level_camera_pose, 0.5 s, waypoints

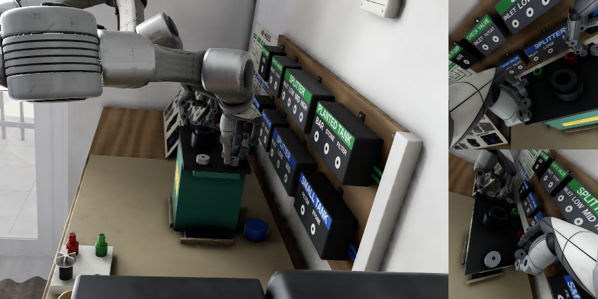R 75 398 868, 1 100 -1, 48 1 88, 30, tips 15 28 134, 26 73 135, 7 73 136, -11 43 71. L -14 398 1048, 0 100 -1, -93 -1 -36, 29, tips 15 -28 134, 25 -74 136, 7 -74 135, -11 -43 71. Base. Camera 623, 6 40 91, 99 -14 0
R519599467501600499548501588030t500500500i500500500m500500500r500500500 L496600512500600499407499464029t500500500i500500500m500500500r500500500 B500500500

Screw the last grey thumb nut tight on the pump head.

R519600467500600500454500589029t500501500 L497600512500600500478500403029m499500500
